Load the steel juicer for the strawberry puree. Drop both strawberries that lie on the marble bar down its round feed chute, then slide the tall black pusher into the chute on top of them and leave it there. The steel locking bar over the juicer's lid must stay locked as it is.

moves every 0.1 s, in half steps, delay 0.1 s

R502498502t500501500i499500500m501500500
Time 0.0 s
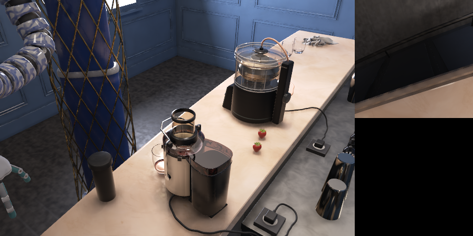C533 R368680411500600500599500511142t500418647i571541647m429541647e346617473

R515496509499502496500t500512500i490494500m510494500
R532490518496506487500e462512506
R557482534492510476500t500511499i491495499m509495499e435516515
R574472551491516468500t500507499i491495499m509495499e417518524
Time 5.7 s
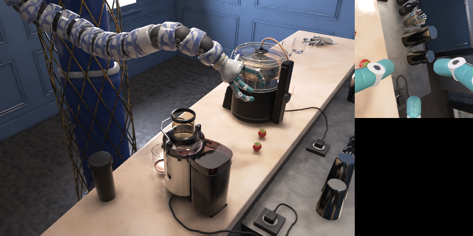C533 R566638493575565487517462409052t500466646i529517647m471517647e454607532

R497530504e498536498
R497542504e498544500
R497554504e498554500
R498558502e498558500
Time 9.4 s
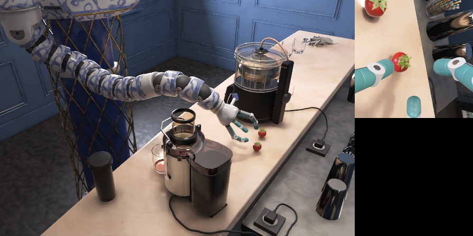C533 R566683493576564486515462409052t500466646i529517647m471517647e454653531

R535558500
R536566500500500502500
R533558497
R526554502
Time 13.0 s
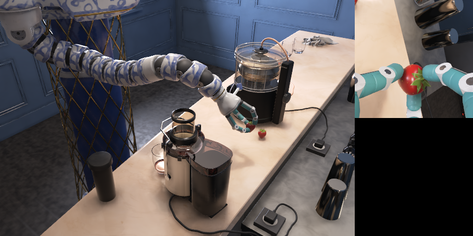C533 R562666484570569480510464407027t500478647i517510646m481511647e458634532

R429388464503516509500
R425390461503516509500
R424396459503516509500
R422398458503516507500
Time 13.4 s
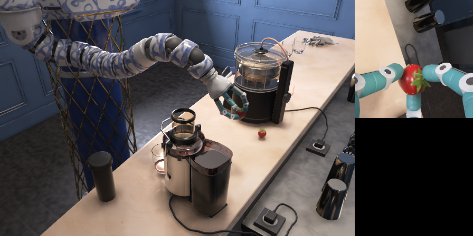C533 R550647476564572475502466406027t500478647i517510646m481511647e455622530

R418396456503516507500e480422484
R415400453503516507500e480422484
R411408450503516507500
R407418448505516507500
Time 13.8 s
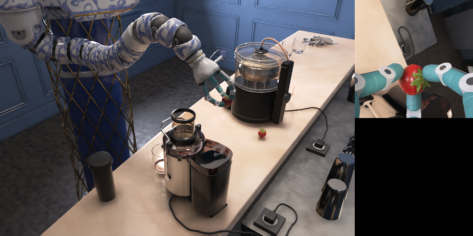C533 R536630468559575470494467406027t500478647i517510646m481511647e451609527

R402430443505516507500
R397450440505518507500e466454472
R397480438505518509500e464468476
R400506442505516509500i496498499m505497498e461488477
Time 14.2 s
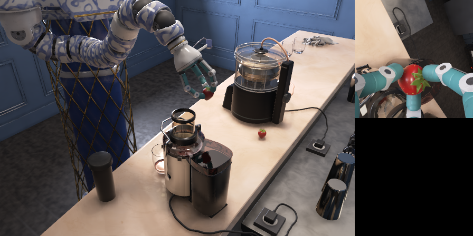C533 R519618458552578467486470406027t500478647i517510646m481511647e445600522

R419522454503514507500
R441528468503510505500
R468518484501506504500
R485508493
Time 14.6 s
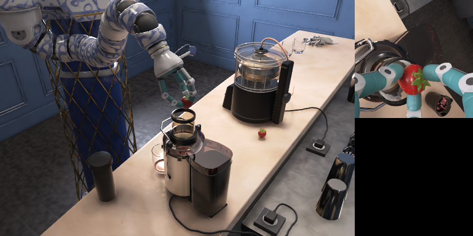C533 R504621449546581465479471406027t500478647i517510647m481511647e439600518

hold
R498498502
hold
Rt500504499i497498499m504497499
Rt500501500i499499500m501499500
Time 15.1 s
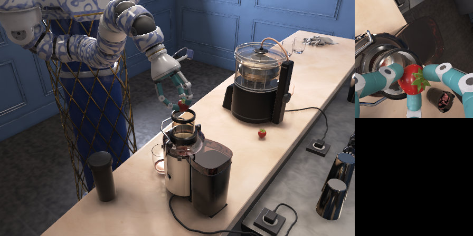C533 R502622447545582464478471407027t500478647i517510647m481511647e439600518

Rt500499500i501501500m499500500
Rt500497500i503502500m497501500
Rt500495499i505503499m496502499
Rt500490499i509505500m491505499
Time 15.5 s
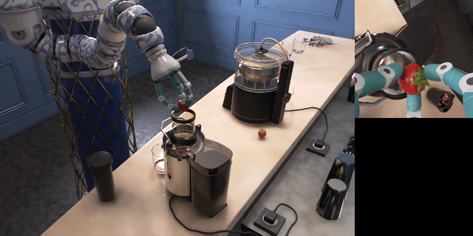C533 R502622447545582464478471407030t500476648i518511647m479512647e439600518

Rt500493500m494504500
Rt500496500m496502500
hold
hold
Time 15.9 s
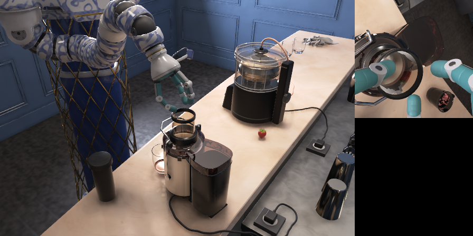C533 R502622447545582464478471407047t500468647i527516647m473516647e439600518

hold
hold
R515488517498496498500t500498500i502501500m498501500
R533478534496490497500
R557474556495484495500
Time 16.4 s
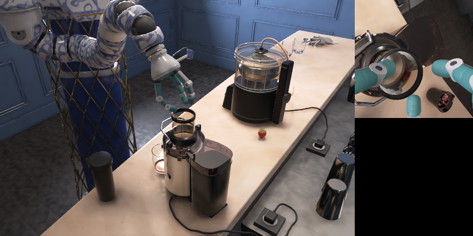C533 R504621449546582465480471407049t500467647i528516647m472516647e440600519

R571478571493480493500
R584496581493478493500
R585516583495476493500
R584542581497476493500e522538536
